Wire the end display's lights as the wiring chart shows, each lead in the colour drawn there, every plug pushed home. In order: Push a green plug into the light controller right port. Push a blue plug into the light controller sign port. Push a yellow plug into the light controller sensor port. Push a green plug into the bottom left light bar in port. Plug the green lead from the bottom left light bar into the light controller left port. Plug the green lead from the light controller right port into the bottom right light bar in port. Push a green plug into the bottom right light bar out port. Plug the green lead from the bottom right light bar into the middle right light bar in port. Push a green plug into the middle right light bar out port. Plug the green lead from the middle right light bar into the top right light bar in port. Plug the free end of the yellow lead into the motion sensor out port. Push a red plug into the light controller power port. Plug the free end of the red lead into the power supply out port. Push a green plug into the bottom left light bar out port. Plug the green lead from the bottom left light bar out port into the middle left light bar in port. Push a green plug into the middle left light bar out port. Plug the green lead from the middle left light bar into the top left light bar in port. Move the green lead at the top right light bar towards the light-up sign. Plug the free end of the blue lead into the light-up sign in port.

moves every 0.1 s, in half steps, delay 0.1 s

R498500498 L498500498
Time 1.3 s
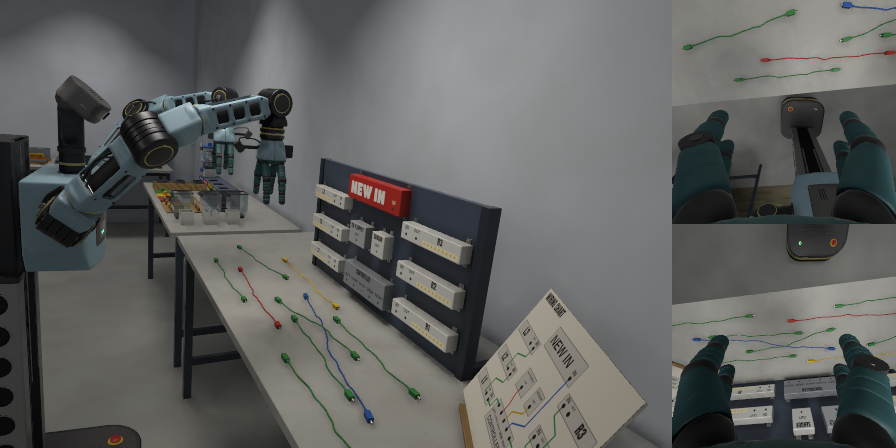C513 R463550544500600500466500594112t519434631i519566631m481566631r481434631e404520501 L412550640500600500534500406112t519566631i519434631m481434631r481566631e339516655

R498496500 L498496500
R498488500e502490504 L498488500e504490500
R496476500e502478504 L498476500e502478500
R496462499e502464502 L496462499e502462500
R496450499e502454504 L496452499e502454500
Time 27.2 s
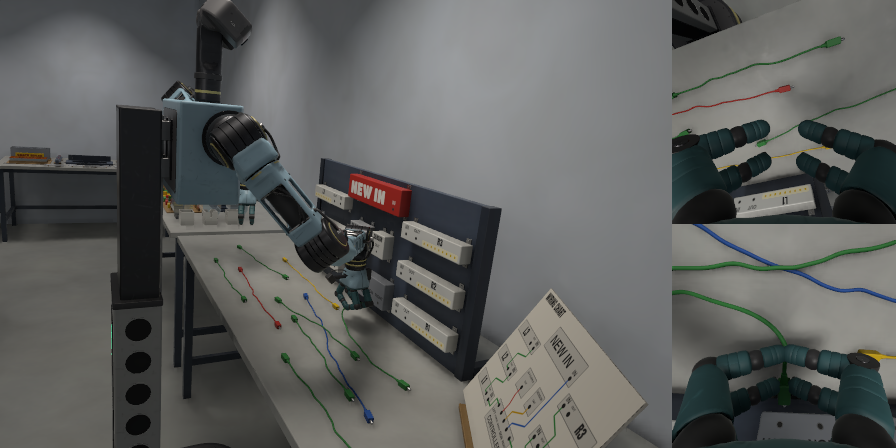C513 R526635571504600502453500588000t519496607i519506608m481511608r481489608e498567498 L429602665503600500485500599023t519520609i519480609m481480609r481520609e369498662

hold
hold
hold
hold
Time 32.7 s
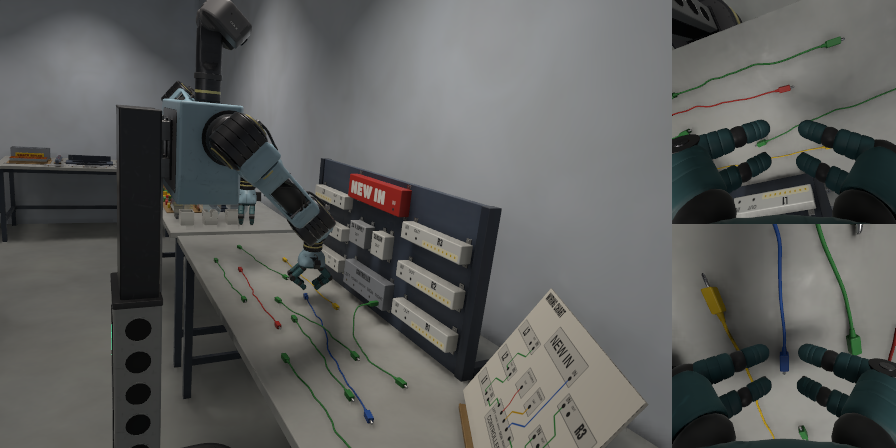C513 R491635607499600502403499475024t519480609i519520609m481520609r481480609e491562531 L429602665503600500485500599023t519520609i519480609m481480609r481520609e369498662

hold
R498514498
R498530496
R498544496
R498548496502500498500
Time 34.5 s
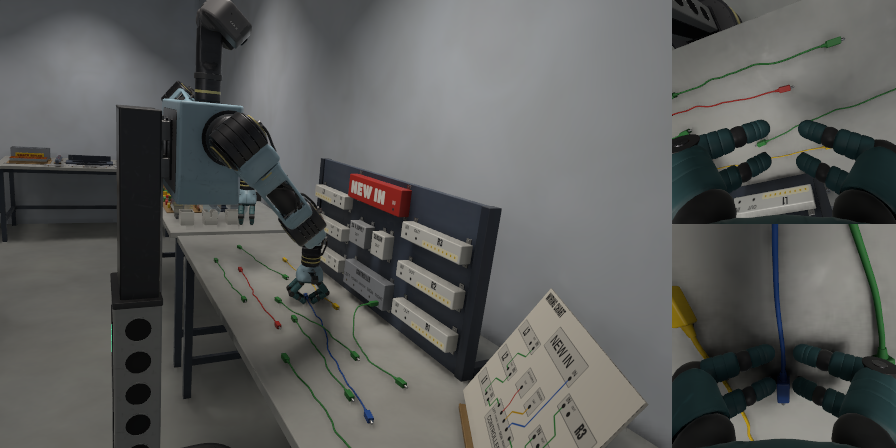C513 R491647607500600503403500475012t519486609i519515608m481515609r481486609e485564534 L429602665503600500485500599023t519520609i519480609m481480609r481520609e369498662

Rt500504500i500496500m500500501r500500501
Rt500504501i500496501m500501500r500499500
Rt500504501i500495501
Rt500505501
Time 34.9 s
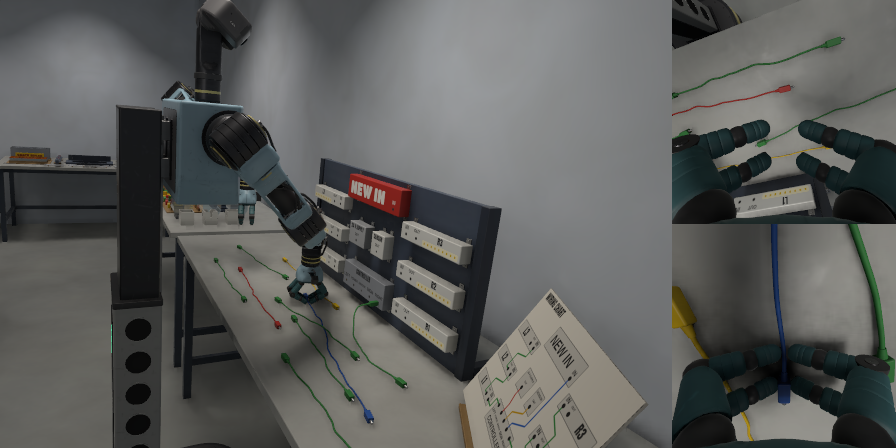C513 R491647607500600503403500475002t519491609i519510609m481514609r481486609e485564534 L429602665503600500485500599023t519520609i519480609m481480609r481520609e369498662

Rt500505500i500495500
Rt500505500i500495500
Rt500504497i500494496m500494497r500506497
Rt500510491i500485487m500484489r500516489
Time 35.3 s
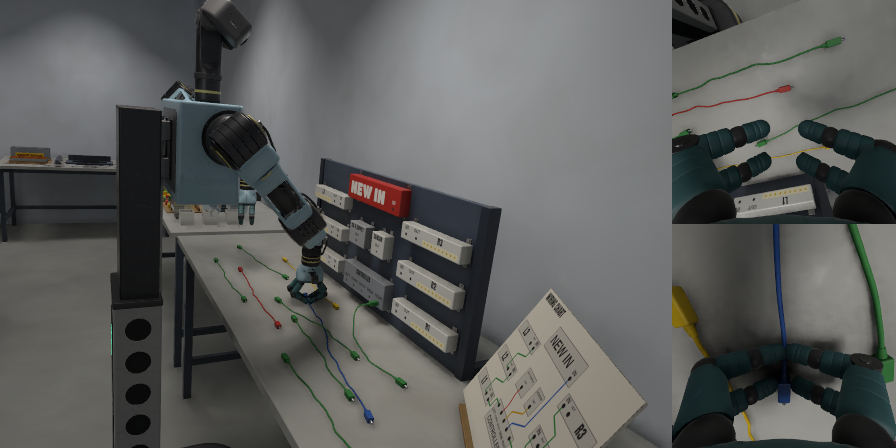C513 R491647607500600503403500475000t519494611i519509610m481514609r481486609e485564534 L429602665503600500485500599023t519520609i519480609m481480609r481520609e369498662

Rt500515484i500478476m500478479r500522479
Rt500515484i500477475m500478478r500522478
R500498498i500479477
R500486496t500513487m500479479r500521479
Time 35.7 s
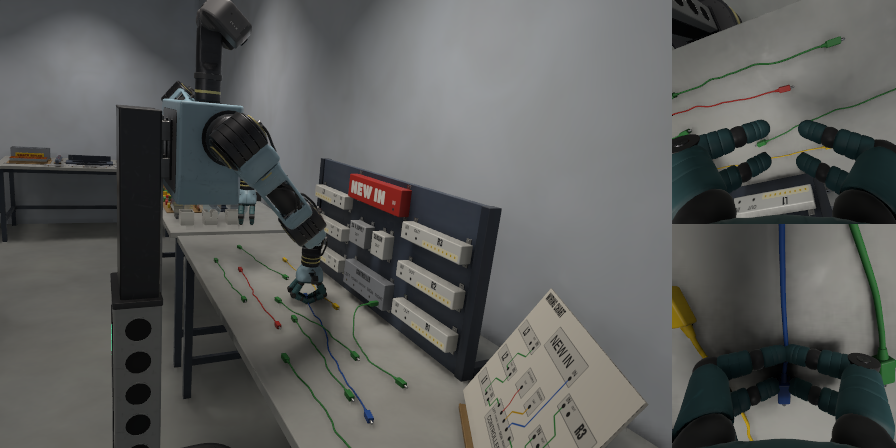C513 R491647607500600503403500475000t519496607i519506608m481511608r481489608e485564534 L429602665503600500485500599023t519520609i519480609m481480609r481520609e369498662

R501468496500504500500
R507444489500514500500t500513488
R514424480500530500500e542490465
R528426466500546500500
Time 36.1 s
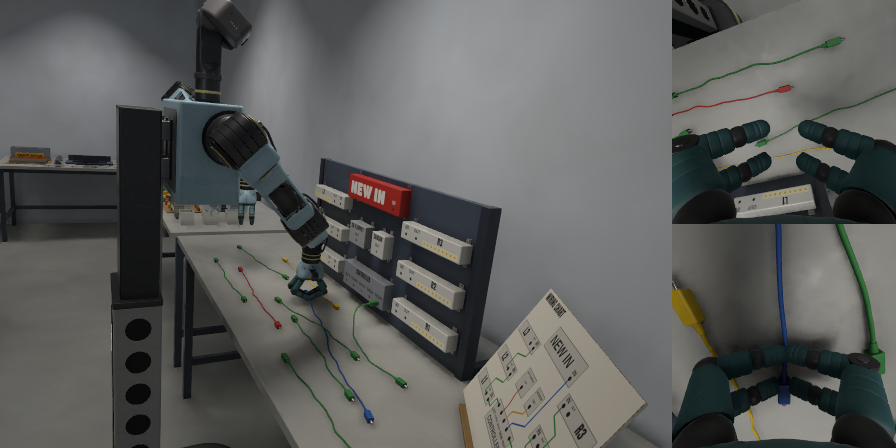C513 R491641606500600503402500479000t519496607i519506608m481511608r481489608e489564530 L429602665503600500485500599023t519520609i519480609m481480609r481520609e369498662

R541438455502560500500
R550460448502566502500
R554474445502570502500
R556482447500572502500
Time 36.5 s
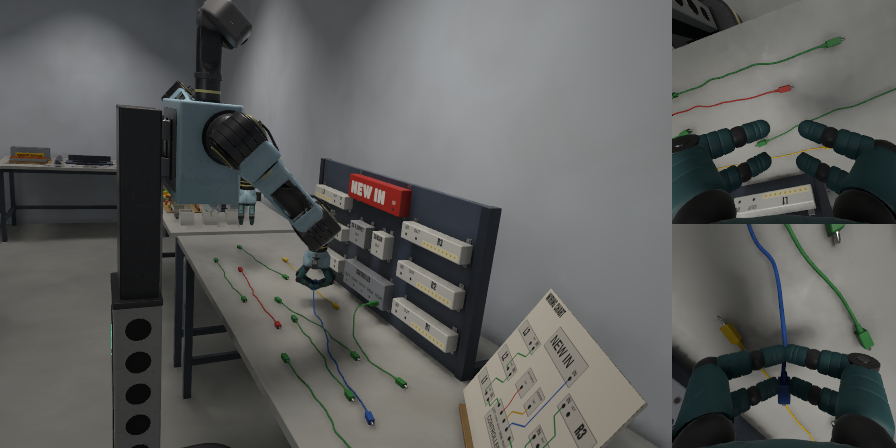C513 R498632599501600504401500512000t519496607i519506608m481511608r481489608e496564520 L429602665503600500485500599023t519520609i519480609m481480609r481520609e369498662

R554484451500572500500
R555480455500572500500
R555478455500572500500
R557474455500572500500
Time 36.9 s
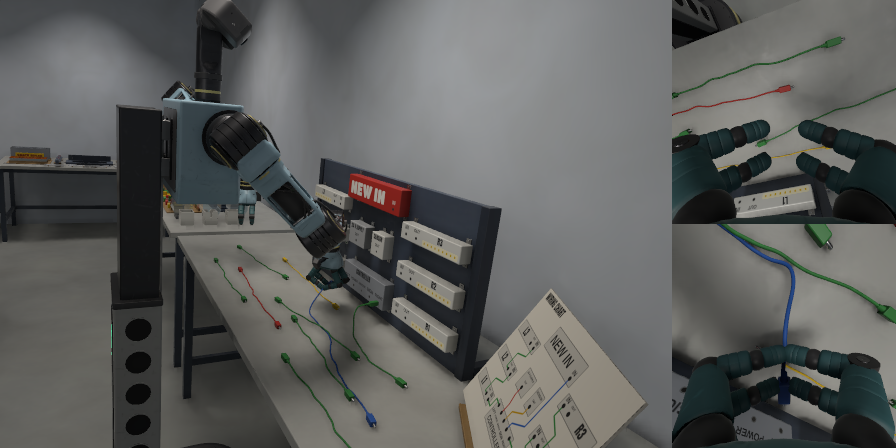C513 R507629591502600504415500552000t519496607i519506608m481511608r481489608e498565512 L429602665503600500485500599023t519520609i519480609m481480609r481520609e369498662

R559478456500570498500
R562500460500568498500
R557528469502562498500
R544546479502546498500
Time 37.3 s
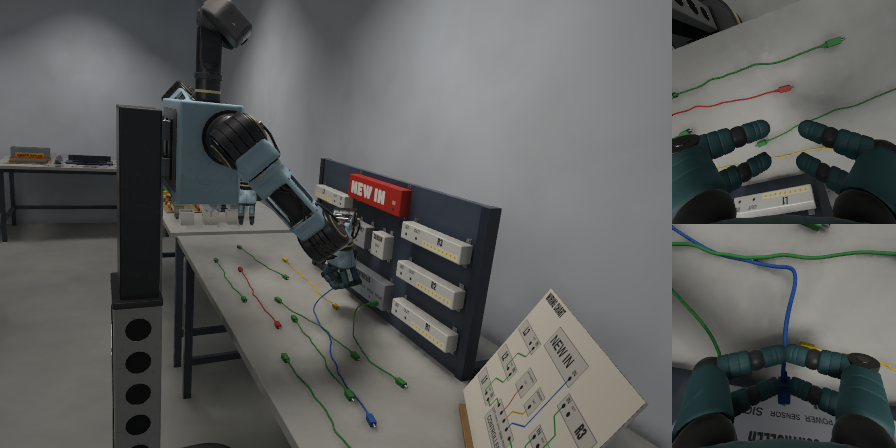C513 R517627585504600503442500582000t519496607i519506608m481511608r481489608e498566508 L429602665503600500485500599023t519520609i519480609m481480609r481520609e369498662

R529546490500526498500
R514532496
hold
R500504498502500500500
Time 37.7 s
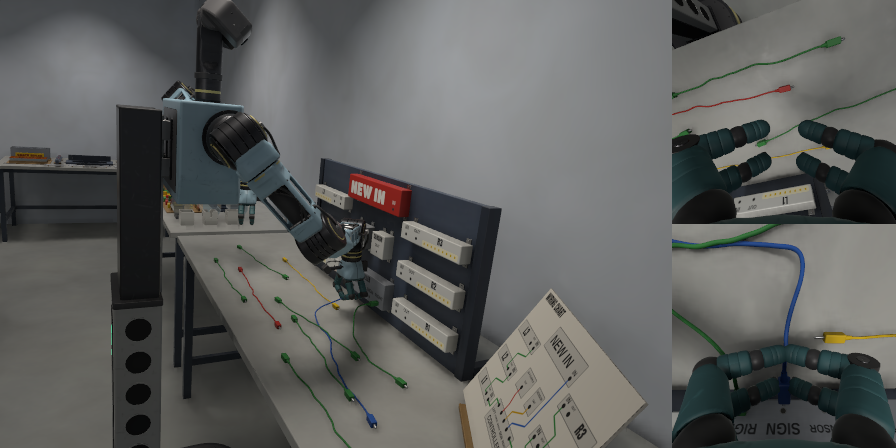C513 R522634583505600502456500590000t519496607i519506608m481511608r481489608e497567510 L429602665503600500485500599023t519520609i519480609m481480609r481520609e369498662

hold
hold
R498500498
R500500498
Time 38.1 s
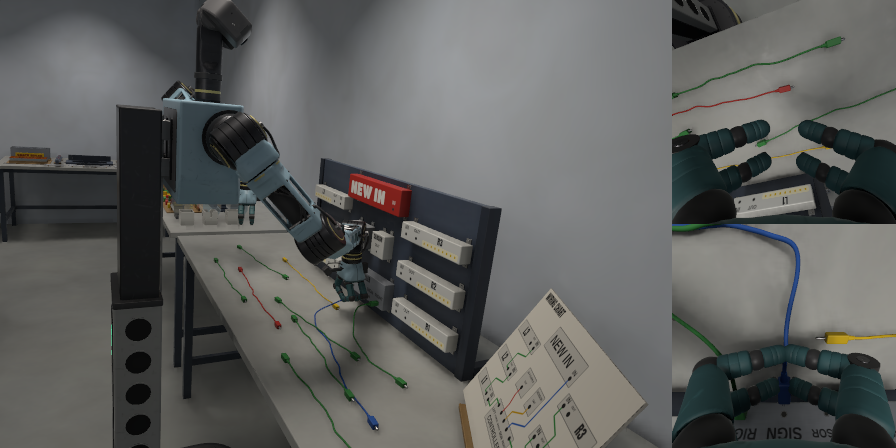C513 R522634583505600503456500590000t519496607i519506608m481511608r481489608e497567509 L429602665503600500485500599023t519520609i519480609m481480609r481520609e369498662

R506498501498500500500
R512498503
R517496506
R517498506
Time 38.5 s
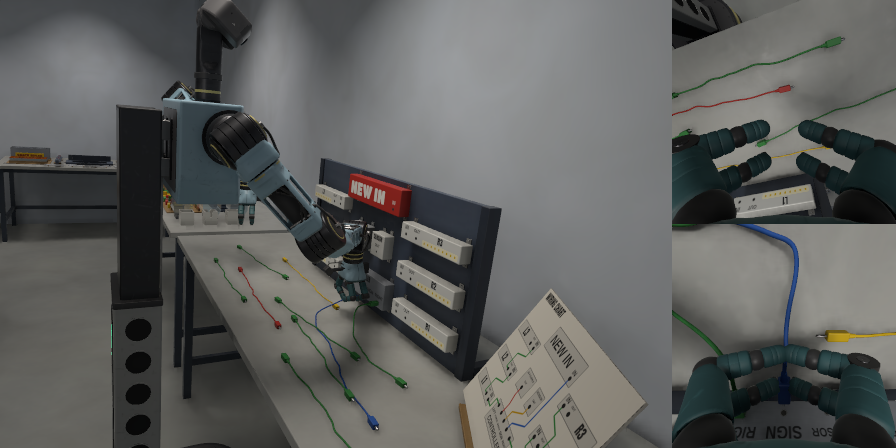C513 R524634584504600502456500590000t519496607i519506608m481511608r481489608e497566511 L429602665503600500485500599023t519520609i519480609m481480609r481520609e369498662

R515498506500498500500
R513498504
R513498504
R513500504
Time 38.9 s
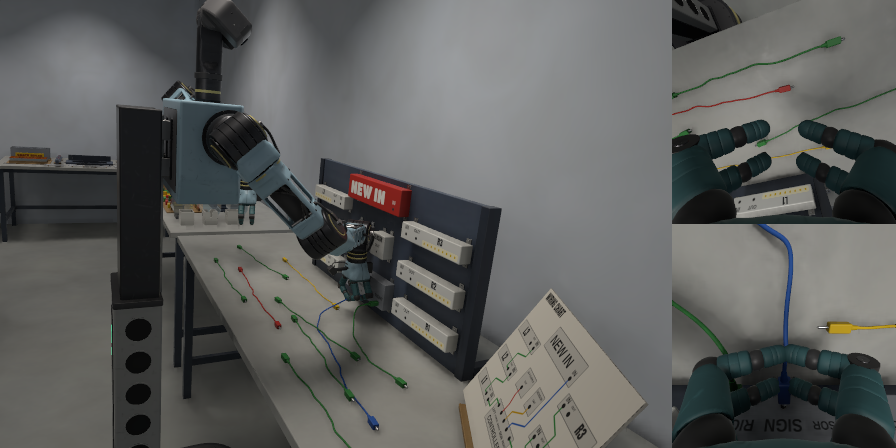C513 R526634585504600501456501590000t519496607i519506608m481511608r481489608e498565513 L429602665503600500485500599023t519520609i519480609m481480609r481520609e369498662

R515500504
R517500506
R519500508
R521500507
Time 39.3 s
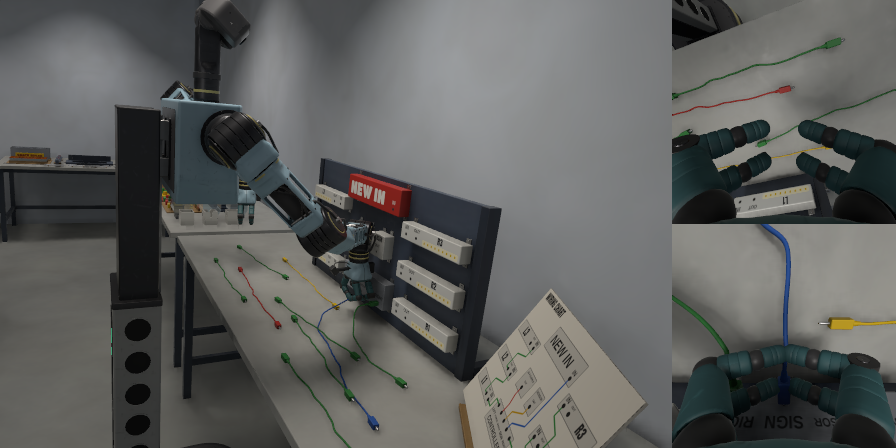C513 R528634585504600501456501590000t519496607i519506608m481511608r481489608e498564515 L429602665503600500485500599023t519520609i519480609m481480609r481520609e369499662

R519500508
hold
R506498501m500479480
R502498498
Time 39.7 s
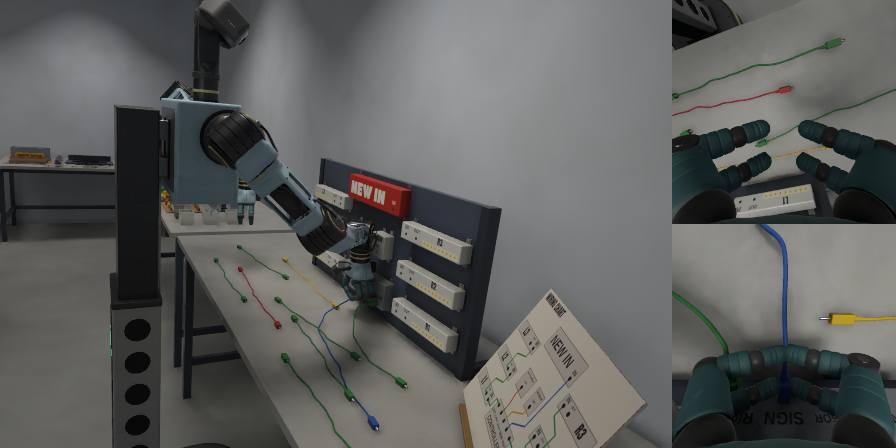C513 R528634586505600502456500590000t519496607i519506608m481511607r481489608e498564516 L429602665503600500485500599023t519520609i519480609m481480609r481520609e369499662

R500500498
hold
hold
hold
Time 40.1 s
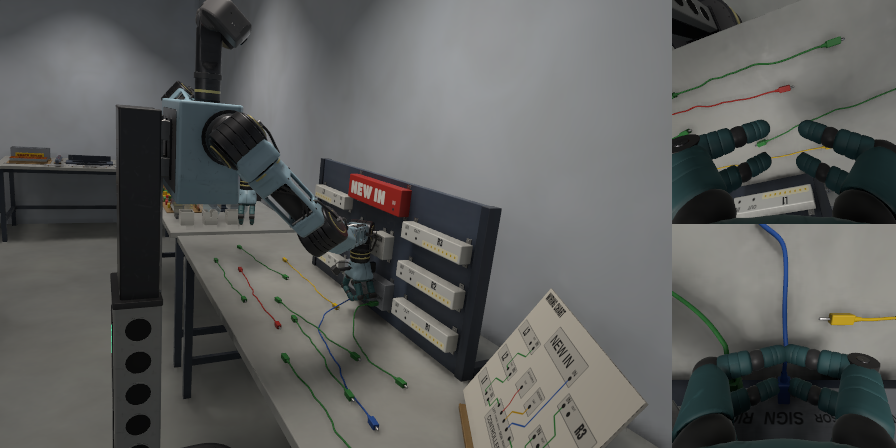C513 R528634586505600502456501590000t519496607i519506608m481511608r481489608e498564515 L429602665503600500485500599023t519520609i519480609m481480609r481520609e369499662

R502500500500500502500i500480478r500521480
Rt500507492i500486485m500485486r500516486
Rt500494499i500501496m500497496r500503496
Rt500486502i500513501m500508501r500492501
Rt500484503i500515502m500509502r500491502
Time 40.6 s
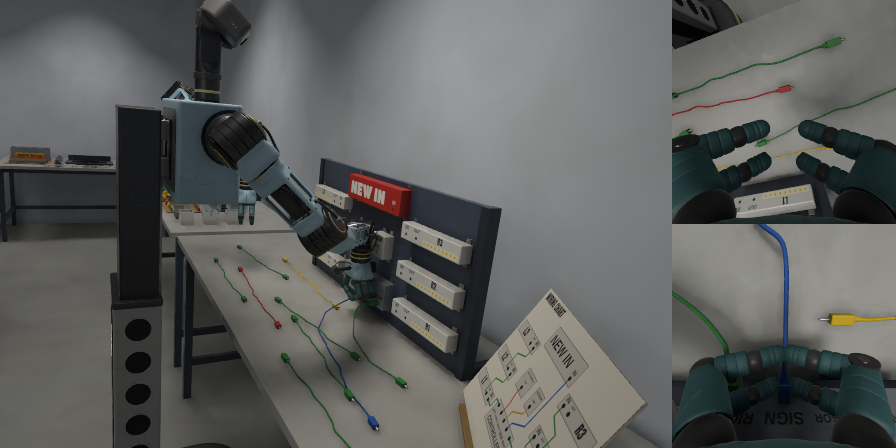C513 R528634586504600502456500590001t519491607i519508607m481513607r481487607e498564515 L429602665503600500485500599023t519520609i519480609m481480609r481520609e369499662

Rt500485503i500516502m500510502r500490502
Rt500494501i500507501m500506501r500495501
Rt500499500i500502500m500502500r500498500
R495496495t500502500i500499500 L499498494
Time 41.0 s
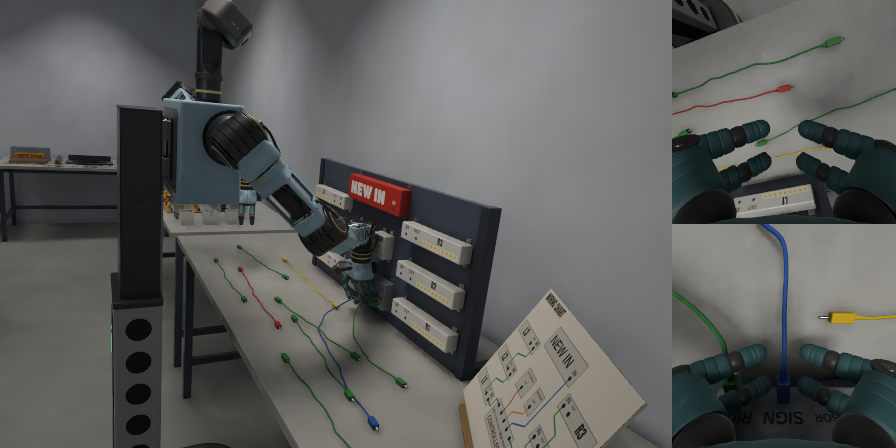C513 R529634586504600502456500590027t519478609i519521609m481521609r481479609e498564515 L430602665503600500485500599023t519520609i519480609m481480609r481520609e369498662

R491484491m500499500r500501500 L510504487500504500500
R486468482 L525510475500508500500
R477446457 L545522454500518500500
R471434427500498500500 L562532434500528500500
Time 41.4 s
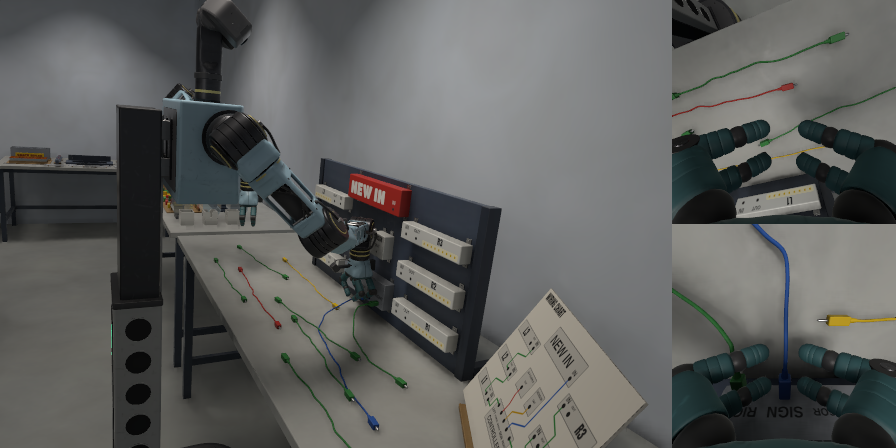C513 R527630584504600502456500590024t519480609i519520609m481520609r481480609e499565511 L433604662502600500489500599023t519520609i519480609m481480609r481520609e370503664

R469434395500494500500 L577540418500536500500
R472444370498492502500 L584546411502542500500
R476456356498490502500 L586548409502546500500
R482464351498488502500 L584550411502550498500
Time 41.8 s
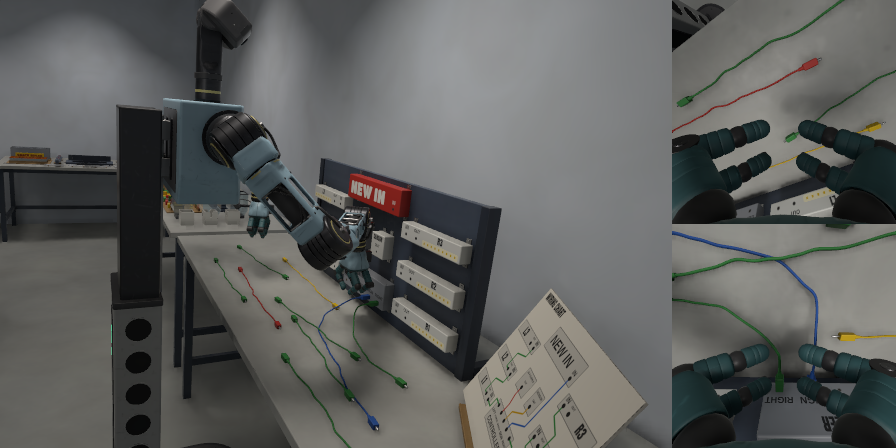C513 R522620565504600503452500588024t519480609i519520609m481520609r481480609e500565489 L446612648502600499512500599023t519520609i519480609m481480609r481520609e378525668

R487468348498486502500e492456356 L584550411500552498500
R491468348498486502500 L582552411500554498500
R495466347499484504500 L582550413500554500500
R497464347499484504500 L584550413500554500500
